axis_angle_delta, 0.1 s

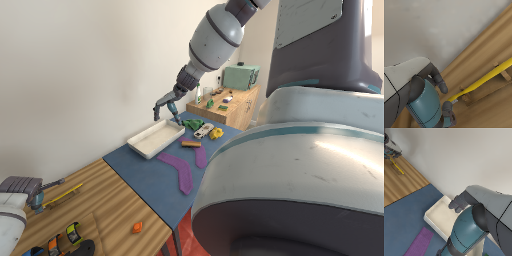R 491 -592 330, 0 0 -100, 100 0 0, 119, tips 21 -14 152, 30 130 154, 6 130 155. L 926 -91 39, 9 26 -96, -97 24 -3, 9, tips 24 -37 133, 26 -80 135, 8 -55 93. Base. Head -69 34. Camera 150 -83 679, 30 -77 -56, -93 -37 0

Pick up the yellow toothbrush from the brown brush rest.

right position: 0.0 0.0 0.1; thumb: 0.0 0.0 0.0
left position: 0.0 0.0 -1.3; rotation: -0.36 -0.93 -0.11 0.3; gripper: 1.0; thumb: 0.0 0.0 0.0; index: 0.0 0.0 0.0; middle: 0.0 0.0 0.0
base: 0.0 0.0 0.0
